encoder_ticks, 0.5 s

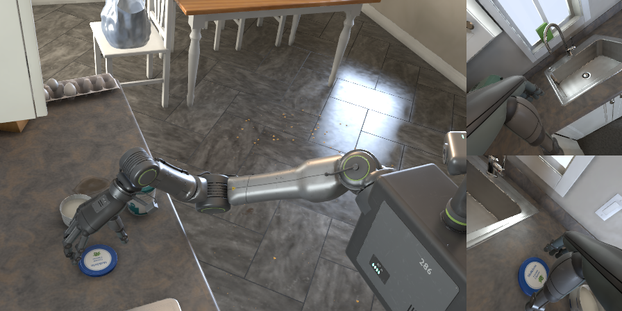R joints 47 37 93 40 -99 8, 751 -377 55, 1 1 -100, 99 17 1, 114, tips 18 -10 148, 25 122 149, 5 121 149, -15 122 145, -33 120 124. L joints 23 135 124 119 -55 37, 442 406 328, 0 0 -100, -100 0 0, 114, tips 18 13 147, 25 -124 148, 5 -124 149, -15 -125 145, -33 -123 122. Torso joints 636. Camera 869 430 1073, -37 -66 -65, -91 39 12
2581,2471,3106,2501,925,2135,114,18,-10,148,25,122,149,5,121,149,-15,122,145,-33,120,124,2310,3589,3458,3402,1424,2471,114,18,13,147,25,-124,148,5,-124,149,-15,-125,145,-33,-123,122,636

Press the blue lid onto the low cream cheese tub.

2547,2452,3095,2480,965,2116,114,18,-10,148,25,122,149,5,122,149,-15,122,145,-33,121,123,2310,3588,3458,3402,1424,2471,114,18,13,147,25,-124,148,5,-124,149,-15,-125,145,-33,-123,122,636
